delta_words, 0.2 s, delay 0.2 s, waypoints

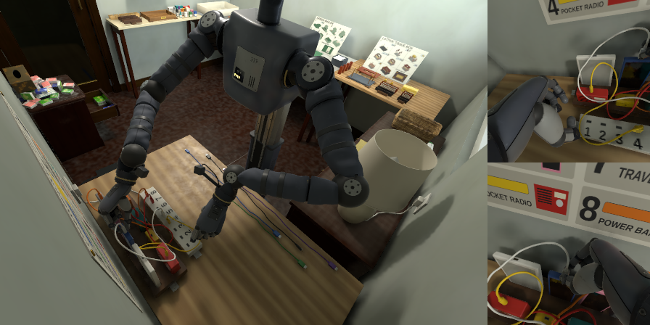R -287 687 343, 28 87 -41, -73 -8 -67, 0, tips 17 39 124, 16 57 125, 7 45 62, -10 43 56, -22 42 51. L -70 696 356, -36 93 8, 22 0 98, 15, tips 17 -26 107, 17 -68 108, 6 -44 74, -10 -40 66, -21 -39 59. Base. Camera 856, 9 72 69, 99 -12 0

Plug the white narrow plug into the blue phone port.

R down 4 away 2 tipaway 1t501500500i500499500m500499500r500500500l501499501 L right 20 tipaway 0 close 6t500495498i500504498m500500498r500500498l500500499 B500500500
